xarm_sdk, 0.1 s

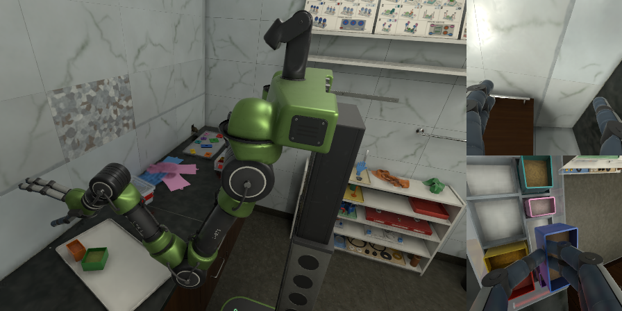R 410 -737 111, -35 0 -94, -94 4 35, 0, tips 0 -6 144, 12 7 146, -12 7 146. L 615 358 400, 96 26 -14, -11 -13 -98, 126, tips 0 75 145, 12 -74 147, -12 -74 147. Base. Camera -29 710 866, 26 -85 -46, -95 -32 6
right.set_servo_cartesian([409.8, -736.9, 111.1, 159.6, -0.6, -92.1])
right.set_gripper_position(0)
right.move_thumb(0.0, -6.3, 144.3)
right.move_index(11.5, 6.6, 146.3)
right.move_middle(-11.5, 6.8, 146.0)
left.set_servo_cartesian([614.6, 358.4, 400.3, -98.3, -5.6, -74.0])
left.set_gripper_position(850)
left.move_thumb(0.0, 75.2, 145.4)
left.move_index(11.5, -74.0, 146.6)
left.move_middle(-11.5, -74.0, 146.6)
base.move(0.0, 0.0, 0.0)

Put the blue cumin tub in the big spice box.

right.set_servo_cartesian([409.7, -737.1, 74.0, 159.5, -0.8, -92.0])
right.move_thumb(0.0, 17.8, 130.2)
right.move_index(11.5, -15.9, 133.8)
right.move_middle(-11.5, -17.1, 132.1)
left.set_servo_cartesian([614.7, 358.2, 400.3, -98.3, -5.8, -74.0])
left.move_index(11.5, -74.1, 146.5)
left.move_middle(-11.5, -74.1, 146.5)
base.move(0.0, -0.2, 0.0)
